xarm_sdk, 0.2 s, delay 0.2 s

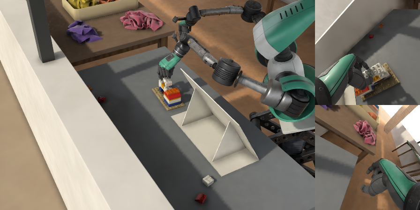R 545 -473 135, -1 0 -100, 38 -92 0, 24, tips 15 20 125, 16 74 125, 6 43 74, -10 40 66, -21 39 60. L 626 -119 108, 0 0 -100, -88 -47 0, 14, tips 15 -28 124, 16 -67 125, 6 -45 63, -10 -43 56, -22 -42 50. Base. Camera 568 1438 1189, 5 -78 -63, -100 -7 0
right.set_servo_cartesian([545.0, -472.7, 134.9, -179.7, 0.6, 22.6])
right.set_gripper_position(211)
right.move_thumb(14.8, 19.7, 124.6)
right.move_index(15.6, 73.5, 125.1)
right.move_middle(6.4, 43.4, 74.1)
right.move_ring(-9.7, 40.4, 66.2)
right.move_little(-21.0, 38.8, 59.7)
left.set_servo_cartesian([626.3, -118.9, 107.9, 179.9, -0.2, -61.8])
left.set_gripper_position(122)
left.move_thumb(14.7, -27.6, 123.9)
left.move_index(16.4, -67.5, 125.3)
left.move_middle(6.4, -45.3, 62.6)
left.move_ring(-10.1, -43.3, 55.6)
left.move_little(-22.2, -41.8, 50.5)
base.move(0.0, 0.0, 0.0)

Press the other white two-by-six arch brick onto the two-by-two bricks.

right.set_servo_cartesian([545.0, -472.7, 134.9, -179.7, 0.7, 22.6])
right.move_thumb(14.8, 19.7, 124.7)
right.move_index(15.6, 73.0, 125.1)
right.move_middle(6.4, 43.5, 74.2)
right.move_ring(-9.7, 40.3, 65.5)
right.move_little(-21.2, 39.3, 59.3)
left.set_servo_cartesian([626.3, -120.0, 89.9, 180.1, 0.5, -55.7])
left.set_gripper_position(0)
left.move_thumb(19.7, -59.8, 110.7)
left.move_index(20.6, -34.4, 111.1)
left.move_middle(6.4, -45.4, 62.6)
left.move_ring(-10.3, -43.5, 55.5)
left.move_little(-21.8, -41.9, 50.4)
base.move(0.0, -0.1, 0.0)
